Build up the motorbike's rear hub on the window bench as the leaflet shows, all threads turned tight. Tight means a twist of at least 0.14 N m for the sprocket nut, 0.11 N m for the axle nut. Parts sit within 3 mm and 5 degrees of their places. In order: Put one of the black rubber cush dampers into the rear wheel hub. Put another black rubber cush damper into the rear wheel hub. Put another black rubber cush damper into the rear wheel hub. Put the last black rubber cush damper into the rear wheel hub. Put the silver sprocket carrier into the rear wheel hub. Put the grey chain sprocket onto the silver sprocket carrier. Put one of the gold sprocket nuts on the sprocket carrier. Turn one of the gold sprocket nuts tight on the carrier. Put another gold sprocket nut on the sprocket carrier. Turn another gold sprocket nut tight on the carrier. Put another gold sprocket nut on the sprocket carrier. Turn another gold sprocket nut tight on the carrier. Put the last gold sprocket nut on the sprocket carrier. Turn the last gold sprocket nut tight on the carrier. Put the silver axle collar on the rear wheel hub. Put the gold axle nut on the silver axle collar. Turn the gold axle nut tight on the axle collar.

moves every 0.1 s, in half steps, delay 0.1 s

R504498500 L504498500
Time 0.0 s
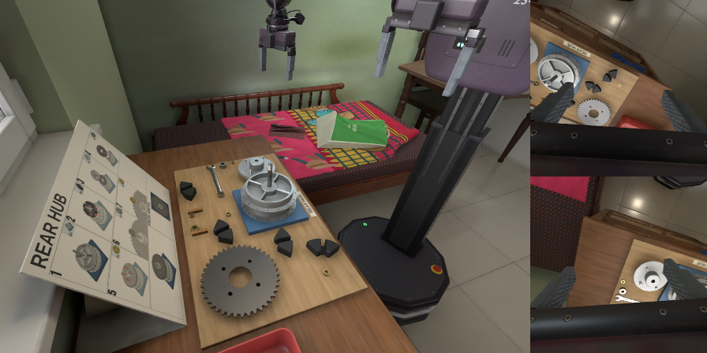C538 R506568476500600500567500426110e562464518 L559538369500600500567500426110e637463367

R504486500e496504500
R502468500e501506510
R502460502e505502507
R504460501
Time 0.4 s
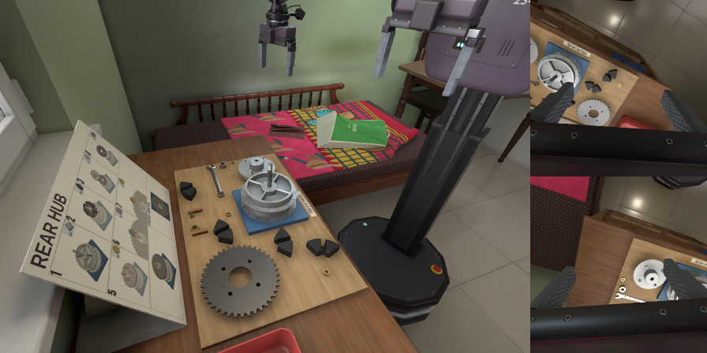C538 R506563476500600500567500426110e563465520 L559538369500600500567500426110e637463367

R506472499
R504488500 L504500500
hold
hold
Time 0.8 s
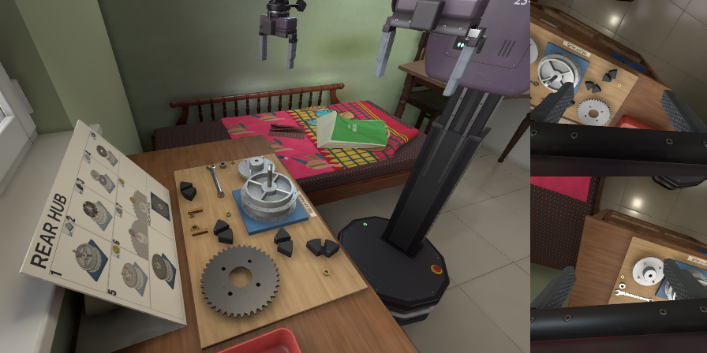C538 R506559476500600500567500426110e564464519 L559538369500600500567500426110e637463367

hold
hold
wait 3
R506496499
hold
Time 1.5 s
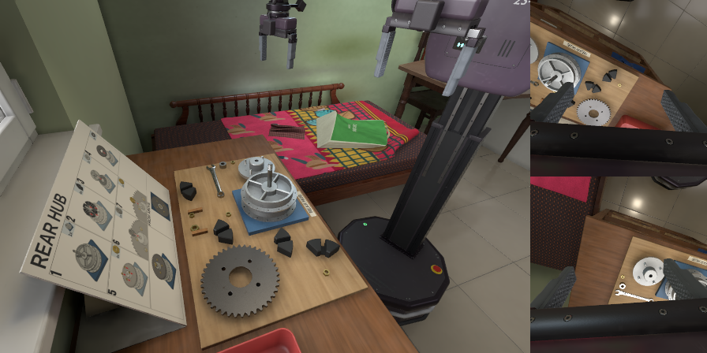C538 R506559476500600500567500426110e565464520 L559538369500600500567500426110e637463367

hold
hold
B502500498
B507501494
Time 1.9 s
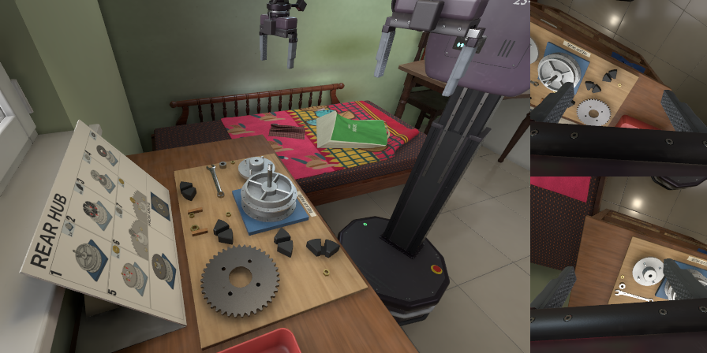C538 R506559476500600500567500426110e565464520 L559538369500600500567500426110e636463367

R504498500 B515502487
B522502480
B529502475
B535503470
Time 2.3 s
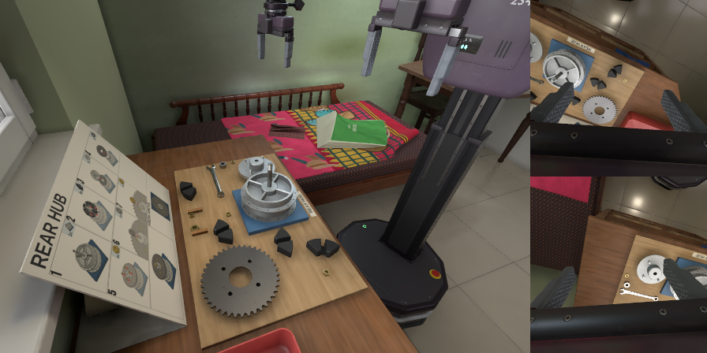C538 R502559478500600500563500422110e562464518 L548538367500600500563500422110e625463361

B540503465
B544503461
B547503459
B548504458
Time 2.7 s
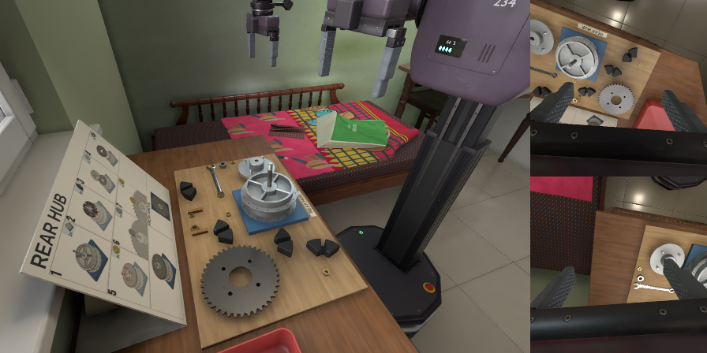C538 R492559482500600500553500415110e557464515 L525538367500600500553500415110e601463352

B548504458
B546503459
B543503462
B540503465
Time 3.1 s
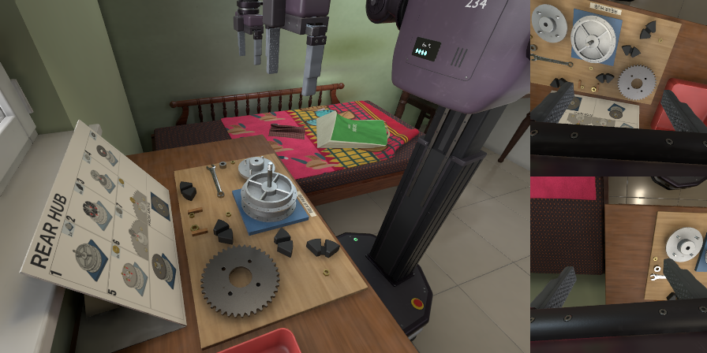C538 R482559488500600500542500409110e551464512 L501538369500600500542500409110e574463345

B535503469
B529502474
B522502480
B515502487
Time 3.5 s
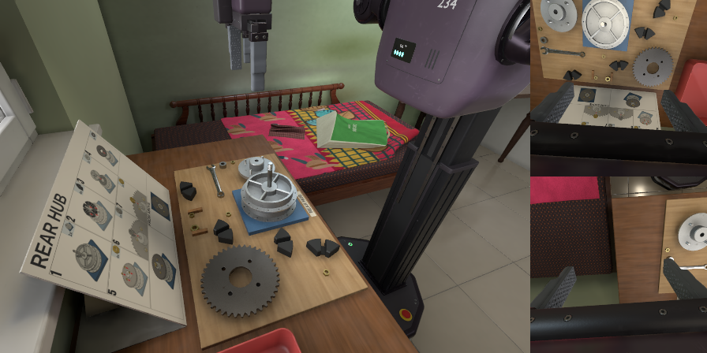C538 R476559492500600500535500406110e548464511 L485538373500600500535500406110e557463342

L508498499 B508501494
R506496499
hold
hold
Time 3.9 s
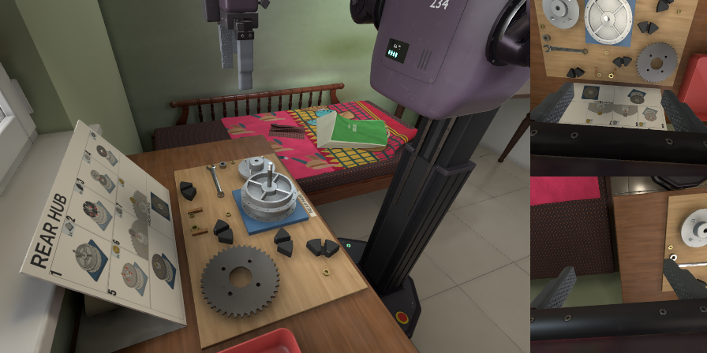C538 R476559493500600500534500406110e547464511 L484538374500600500534500406110e554463342

hold
hold
hold
hold
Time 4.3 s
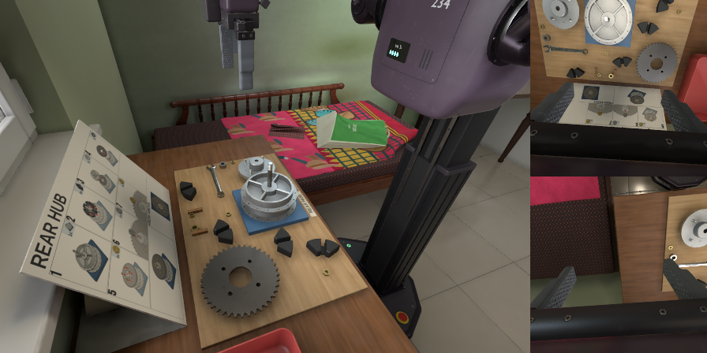C538 R476559493500600500534500406110e546464511 L483538373500600500534500406110e554463342

hold
hold
R504502500 L504504500
R502514498e492516497 L504514498e495518507
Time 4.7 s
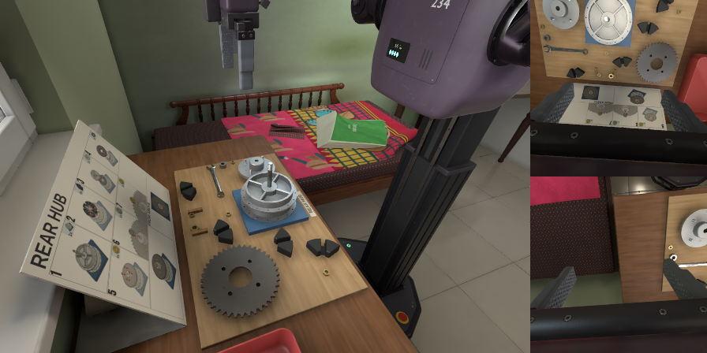C538 R476559493500600500534500406110e546464511 L483538374500600500534500406110e554463342

R502528498e494532497 L502528498e497534506
R504538498e494542499 L502540498e497544506
R504546500e492546501 L504550500e494548503
R504548500e492546499 L506548499e494548501
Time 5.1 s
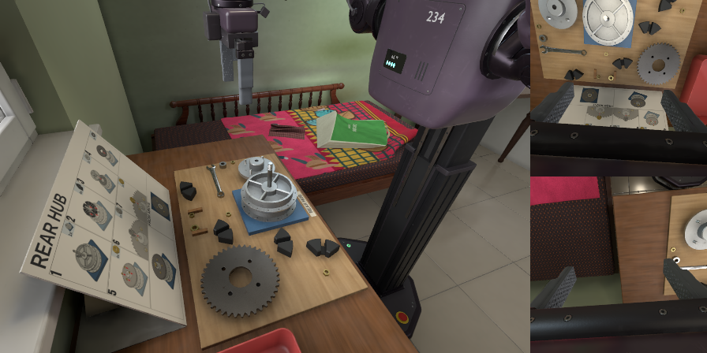C538 R476568493500600500534500406110e546472511 L483547374500600500534500406110e554472342

R504544500e492544499 L504544498e494546503
R504538500e492542499 L504540498e495544505
R504536498e494540497 L504538498e497542506
R502538498e494540497 L504538500e497542506
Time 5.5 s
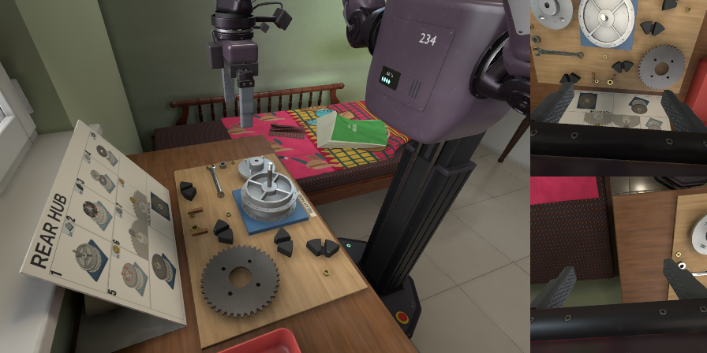C538 R476578493500600500534500406110e546481511 L483557373500600500534500406110e553481341

R504538500e494542497 L504540500e497544506
R504538500e494542499 L504540500e497544506
R502538500e494542497 L504538498e497542506
R502532498e496540497 L504532498e497542508
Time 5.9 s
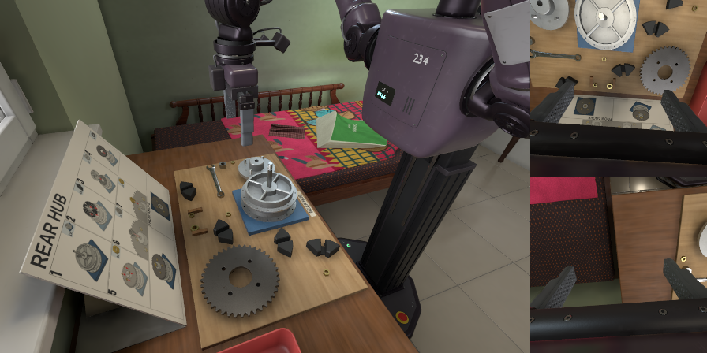C538 R476587493500600500534500406110e546491511 L483566374500600500534500406110e554490341

R504522498e497532494 L504522498e499536512
R504508500 L504510500
R504500500
hold
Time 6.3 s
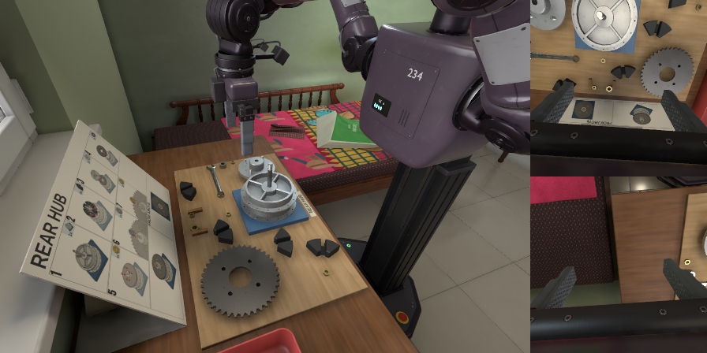C538 R476590493500600500534500406110e546495511 L483569374500600500534500406110e554494342

hold
hold
hold
hold
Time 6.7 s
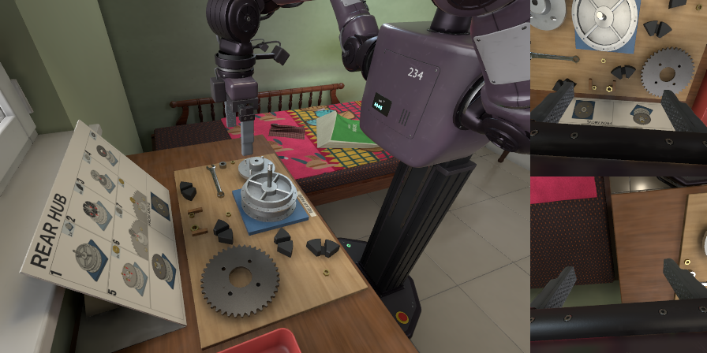C538 R476590493500600500534500406110e546495511 L483569374500600500534500406110e554494342

R506498499498502500500
R508500501496502500500
R508502503494502499500
R510504501490504499500
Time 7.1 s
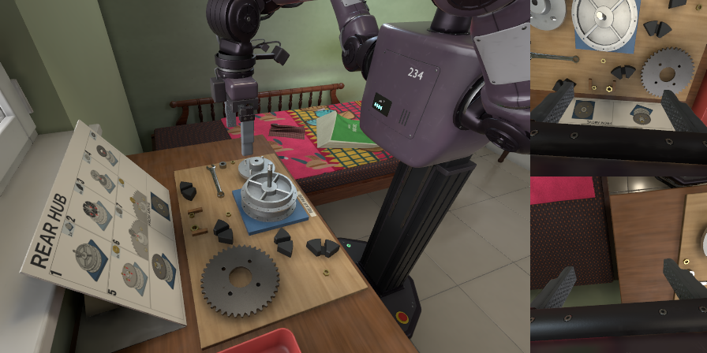C538 R477591493501600497532497405110e547496512 L483569374500600500534500406110e554494342

R512504501488506499500
R516506500488506499500e511526525
R518508496484506498500e512532529
R519510492482506498500e512534531
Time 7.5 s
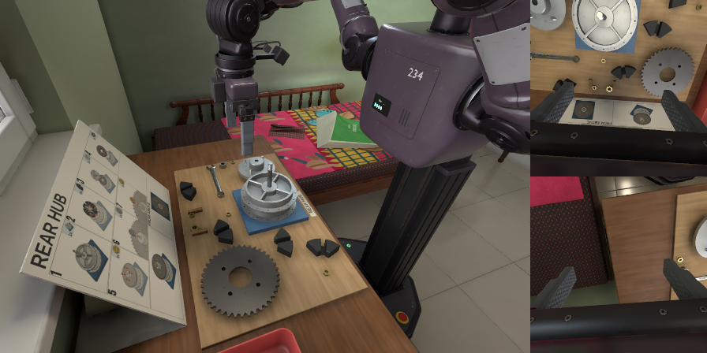C538 R479593493501599486528486405110e551501518 L483569374500600500534500406110e554495342

R519514488480504498500e510538531
R520516479477504497500e510544531
R519516472475502495500e508550533
R520518463471500495500e504556532
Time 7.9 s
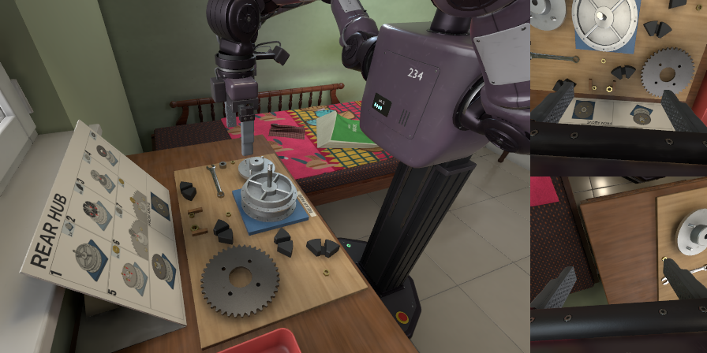C538 R483596489503595469525469408110e554510525 L483569374500600500534500406110e554495342

R519518455469498496500e501558528
R517516443469496496500e495562525
R516512436469494496500e489568522
R517510425469490494500e480568517
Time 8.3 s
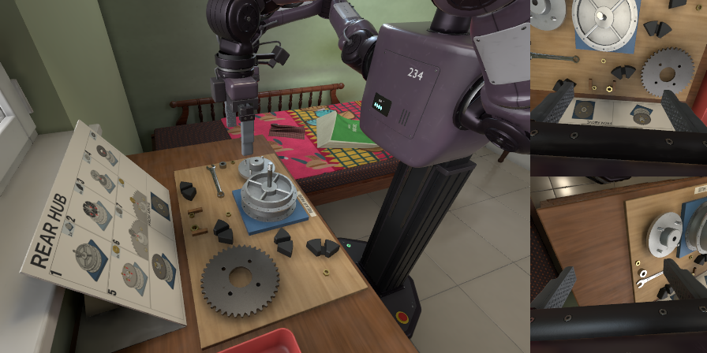C538 R486600477507585447526447419110e555524531 L483569374500600500534500406110e554494342

R518506417469486496500e475570511
R517498411469482496500e466570506
R517492405469478496500e456566499
R518490403473478495500e448562490
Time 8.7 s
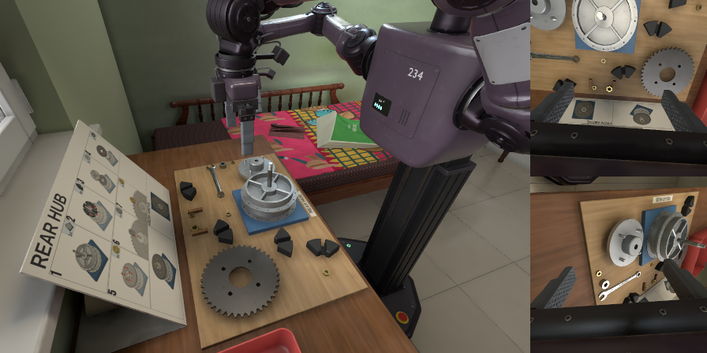C538 R489600458519570431533429438110e548538532 L483569374500600500534500406110e554495342

R514490404477478497500
R509490406484478498500
R507494408490480497500e430538468
R505494411496480499500e426520459
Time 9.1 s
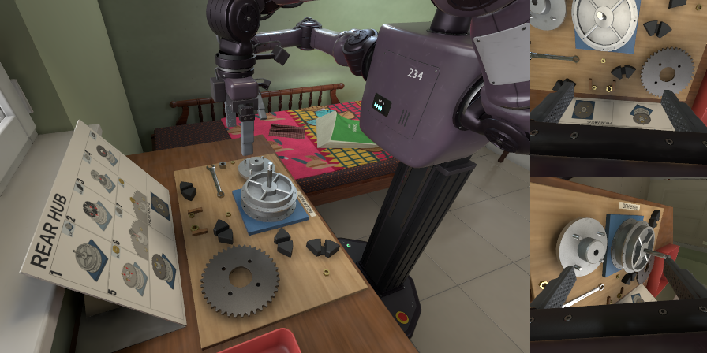C538 R491599438533559427539421453110e535549527 L483569374500600500534500406110e554494342

R505492411500478502500e419508451
R508494416507478505500e425500445
R509492426509480507500e433486446
R508492435513480508500e436472439
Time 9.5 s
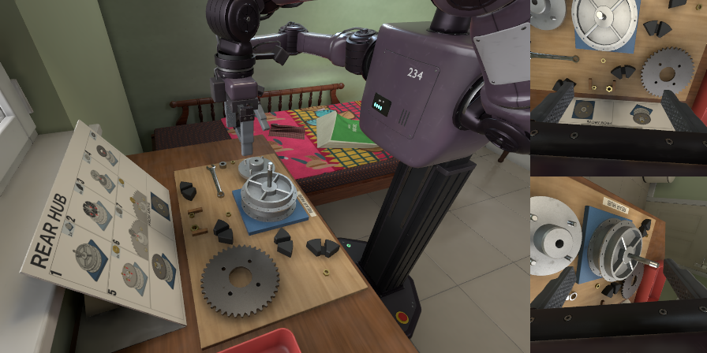C538 R492598419543563435549424458110e519548516 L483569373500600500534500406110e554494342

R505492445516480512500e442458439
R502492453520482516500e448452440
R498492464522486517500e458448441
R493494475522488517500e468440439
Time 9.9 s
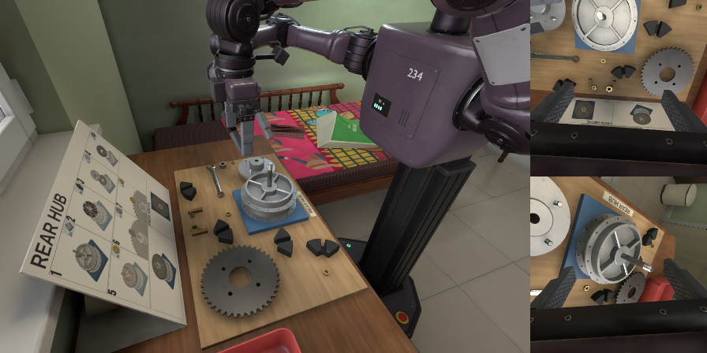C538 R492596409543576452562436455110e508538503 L483569373500600500534500406110e554494342

R488492481525488519500e474434439
R483490490525492521500e485432441
R477486497525494523500e493432446
R474484503523496523500e500436450
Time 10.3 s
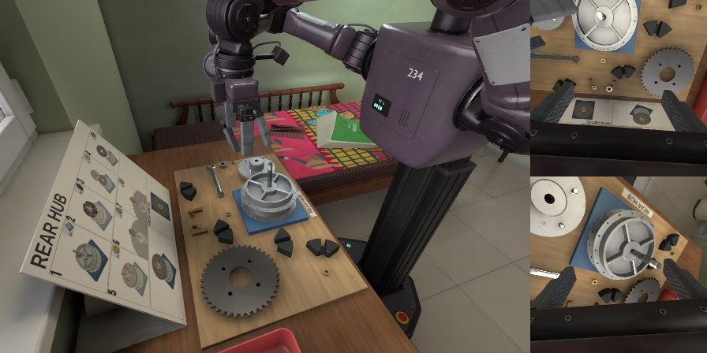C538 R487595407533589470574456450110e505523492 L483569373500600500534500406110e554494342

R471482508523498523500e504438453
R469480512523500521500e509442455
R469476514521502522500e513446458
R471476514519502520500e516452464
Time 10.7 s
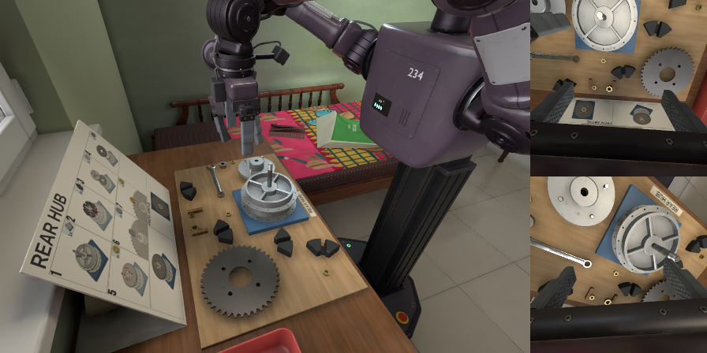C538 R480590409517597486580478444110e507510483 L483569374500600500534500406110e554494342

R474476515516502518500e516458468
R476476515514502516500e515466472
R479476513512502515500e513472476
R483480510509502511500e512476480
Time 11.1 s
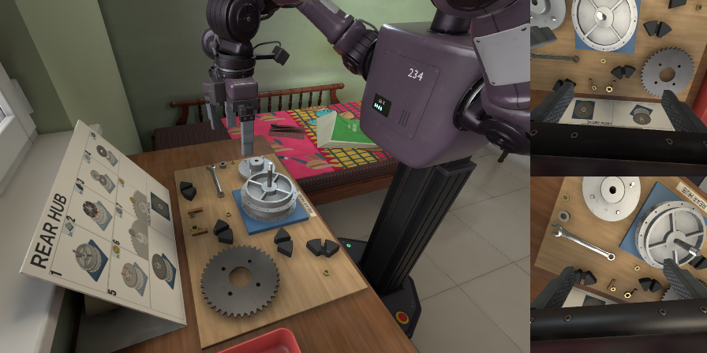C538 R474585413505600496581494441110e511502478 L483569374500600500534500406110e554494342

R489486507507502509500e508482483
R493490505505502507500e504490487
R498492502e501496492
Re499500494
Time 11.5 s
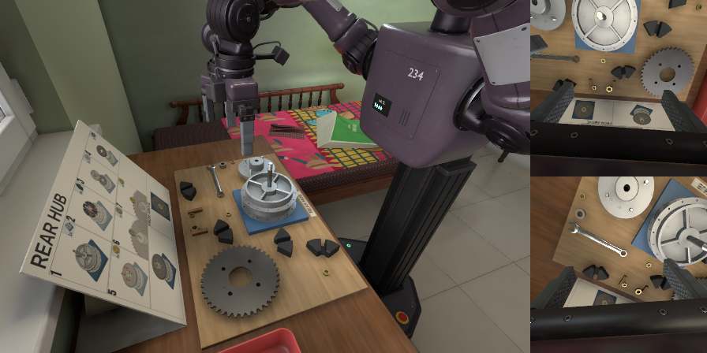C538 R472583414500600500580500440110e513499476 L483569374500600500534500406110e554494342

hold
hold
R485518492500504500486
R466540486500510500500
R445562479500518500500
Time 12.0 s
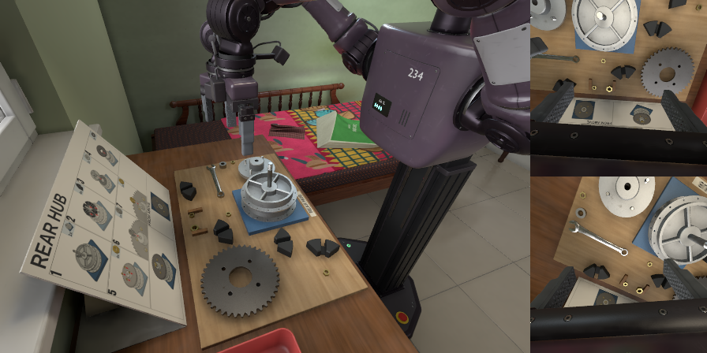C538 R469586413500600500579500438110e510501473 L484569374500600500534500406110e554494342

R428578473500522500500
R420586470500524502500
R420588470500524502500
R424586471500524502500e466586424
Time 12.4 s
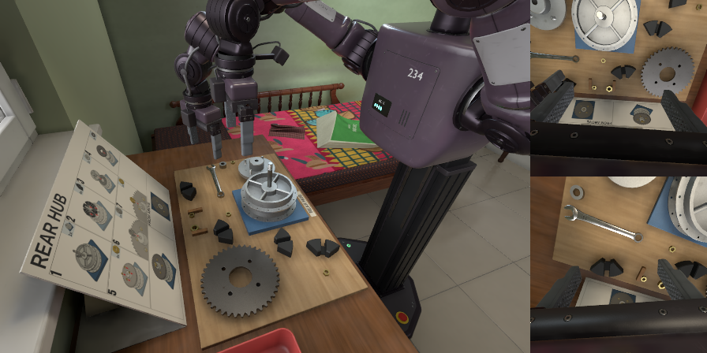C538 R452604407501600500567500426096e501514458 L483569373500600500534500406110e554494342

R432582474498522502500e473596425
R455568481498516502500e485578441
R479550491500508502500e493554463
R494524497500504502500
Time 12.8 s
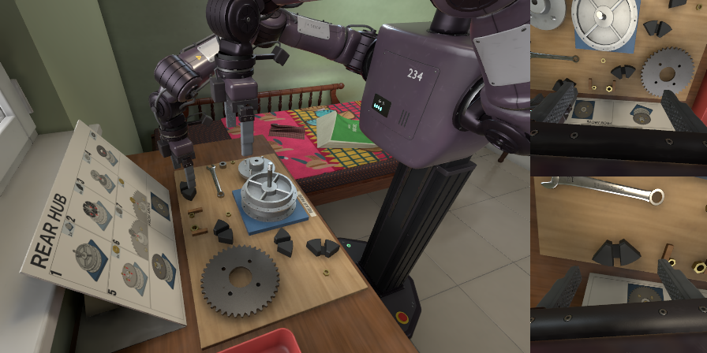C538 R440621402501600500556499417096e497530447 L483569373500600500534500406110e554494342

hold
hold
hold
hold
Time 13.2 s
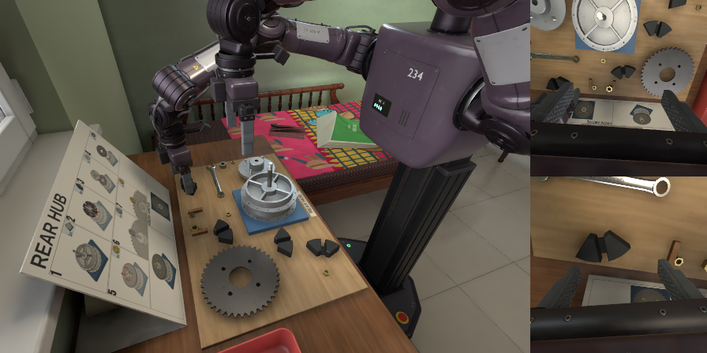C538 R439623402501600500555500417096e497531446 L483569374500600500534500406110e554494342

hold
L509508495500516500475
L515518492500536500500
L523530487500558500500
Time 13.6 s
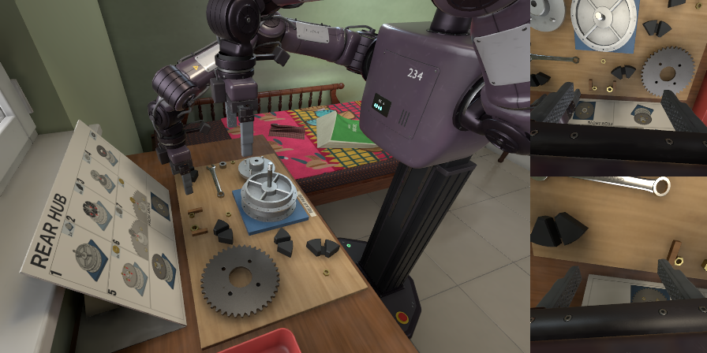C538 R439623402501600500555500417096e497531446 L484571373500600500525500403110e555494340

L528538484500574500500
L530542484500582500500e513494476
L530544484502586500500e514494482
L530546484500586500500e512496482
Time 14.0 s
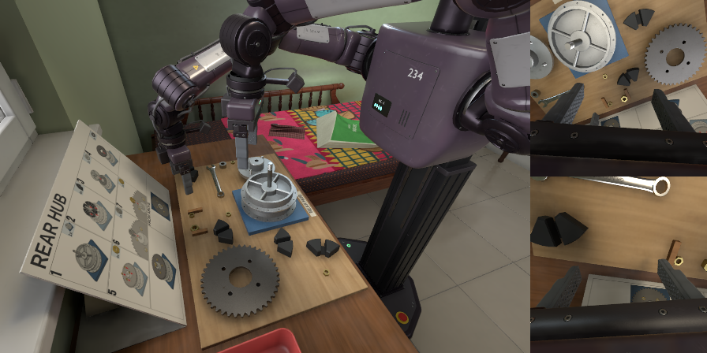C538 R439622402500600500555500417096e497531446 L490580370500600500468500405085e558493334

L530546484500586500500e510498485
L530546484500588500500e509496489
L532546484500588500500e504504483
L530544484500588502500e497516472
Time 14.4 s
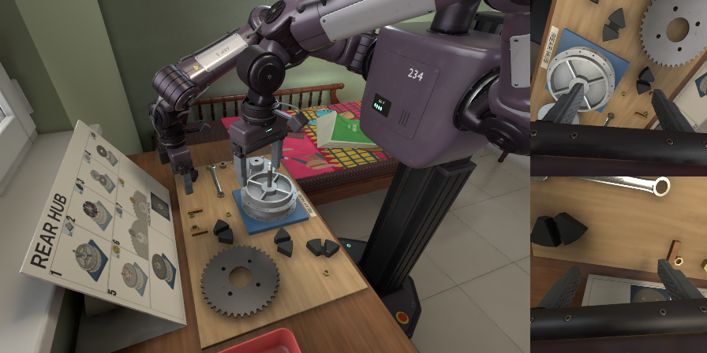C538 R439622402501600500555500417096e497531446 L496590366500600499416500446085e561492331

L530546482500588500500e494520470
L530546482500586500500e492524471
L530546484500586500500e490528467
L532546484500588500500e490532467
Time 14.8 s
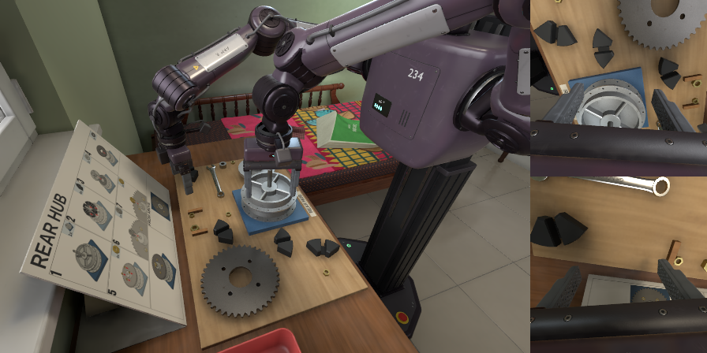C538 R439623402501600500555500417096e497531446 L502601363500600500401500510085e560497323

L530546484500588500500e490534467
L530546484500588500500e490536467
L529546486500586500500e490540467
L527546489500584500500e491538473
